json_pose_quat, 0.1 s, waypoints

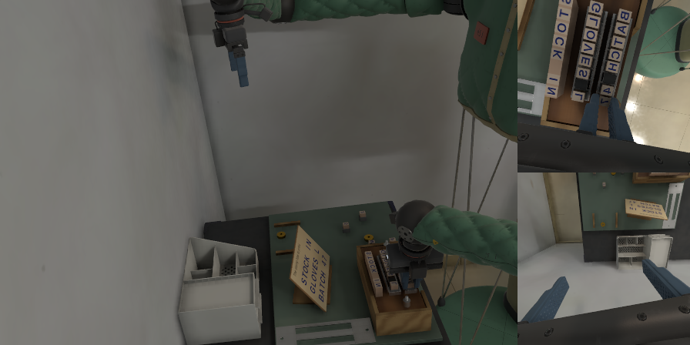R 745 -129 528, 0 0 -100, 0 100 0, 110. L 486 264 107, -5 -22 -98, -98 20 0, 15. Camera 904 1076 961, -12 -85 -51, -97 21 -13
{"right": {"position": [0.745, -0.129, 0.528], "rotation": [0.001, 0.000, -1.000, 0.001], "gripper": 0.110}, "left": {"position": [0.486, 0.264, 0.107], "rotation": [0.087, 0.628, -0.770, 0.070], "gripper": 0.015}}

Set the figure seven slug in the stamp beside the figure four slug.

{"right": {"position": [0.745, -0.130, 0.528], "rotation": [0.001, 0.001, -1.000, 0.001]}, "left": {"position": [0.487, 0.265, 0.105], "rotation": [0.088, 0.624, -0.773, 0.072], "gripper": 0.025}}
